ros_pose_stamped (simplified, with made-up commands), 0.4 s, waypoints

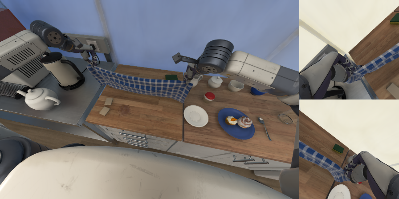R 513 -112 227, 0 0 -100, 100 -2 0, 0, tips 16 37 124, 24 47 125, 6 47 125, -11 43 56, -22 41 51. L 560 427 225, 0 0 -100, -99 15 0, 0, tips 15 -41 124, 26 -50 125, 6 -51 125, -10 -43 56, -22 -42 51. Base. Camera 121 13 590, 56 10 -83, 17 -98 0
right_pose: {position: {x: 0.5130, y: -0.1123, z: 0.2271}, orientation: {x: 0.715, y: 0.700, z: -0.001, w: 0.000}}
right_gripper: {position: 0.0000}
right_thumb: {thumb_x: 0.0161, thumb_y: 0.0369, thumb_z: 0.1242}
right_index: {index_x: 0.0243, index_y: 0.0474, index_z: 0.1248}
right_middle: {middle_x: 0.0057, middle_y: 0.0470, middle_z: 0.1248}
right_ring: {ring_x: -0.0105, ring_y: 0.0426, ring_z: 0.0557}
right_little: {little_x: -0.0220, little_y: 0.0415, little_z: 0.0508}
left_pose: {position: {x: 0.5599, y: 0.4271, z: 0.2250}, orientation: {x: 0.650, y: -0.760, z: -0.002, w: 0.001}}
left_gripper: {position: 0.0000}
left_thumb: {thumb_x: 0.0149, thumb_y: -0.0410, thumb_z: 0.1238}
left_index: {index_x: 0.0259, index_y: -0.0498, index_z: 0.1247}
left_middle: {middle_x: 0.0064, middle_y: -0.0510, middle_z: 0.1249}
left_ring: {ring_x: -0.0101, ring_y: -0.0434, ring_z: 0.0557}
left_little: {little_x: -0.0218, little_y: -0.0417, little_z: 0.0509}
base: {forward: 0.0000, left: 0.0000, turn_left: 0.000}

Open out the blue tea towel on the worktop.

right_pose: {position: {x: 0.4719, y: -0.1171, z: 0.2882}, orientation: {x: 0.712, y: 0.702, z: -0.003, w: 0.000}}
right_thumb: {thumb_x: 0.0191, thumb_y: 0.0697, thumb_z: 0.1082}
right_index: {index_x: 0.0181, index_y: 0.0327, index_z: 0.1179}
right_middle: {middle_x: 0.0044, middle_y: 0.0334, middle_z: 0.1166}
right_ring: {ring_x: -0.0099, ring_y: 0.0417, ring_z: 0.0563}
right_little: {little_x: -0.0215, little_y: 0.0412, little_z: 0.0511}
left_pose: {position: {x: 0.5251, y: 0.4236, z: 0.2861}, orientation: {x: 0.662, y: -0.750, z: -0.005, w: 0.002}}
left_thumb: {thumb_x: 0.0188, thumb_y: -0.0711, thumb_z: 0.1082}
left_index: {index_x: 0.0202, index_y: -0.0378, index_z: 0.1184}
left_middle: {middle_x: 0.0047, middle_y: -0.0371, middle_z: 0.1164}
left_ring: {ring_x: -0.0102, ring_y: -0.0431, ring_z: 0.0556}
left_little: {little_x: -0.0211, little_y: -0.0408, little_z: 0.0516}
base: {forward: 0.0000, left: 0.0002, turn_left: 0.000}
